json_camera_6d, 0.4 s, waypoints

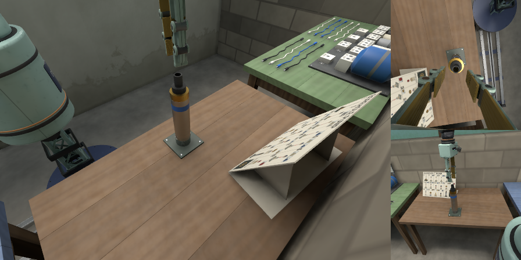R -50 -204 463, 1 67 74, -39 -68 62, 56. Camera 584, 0 -67 -74
{"arm": {"position": [-0.050, -0.204, 0.463], "rotation": [-0.919, 0.300, -0.255, -0.394, -0.677, 0.622], "gripper": 0.056}}

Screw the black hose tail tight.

{"arm": {"position": [-0.050, -0.220, 0.445], "rotation": [-0.919, 0.295, -0.262, -0.394, -0.681, 0.617], "gripper": 0.056}}
